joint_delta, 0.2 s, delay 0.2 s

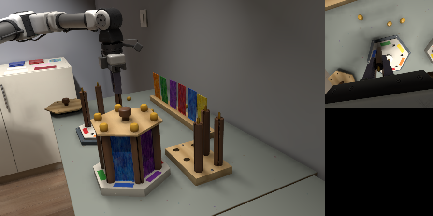R joints -73 95 86 120 83 91 125, 649 93 128, 0 0 -100, 14 -99 0, 20. Torso joints 624. Base. Camera 551 -798 388, 25 90 -35, 96 -29 -5

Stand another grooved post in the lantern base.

R500494511501511493500490 B500500500
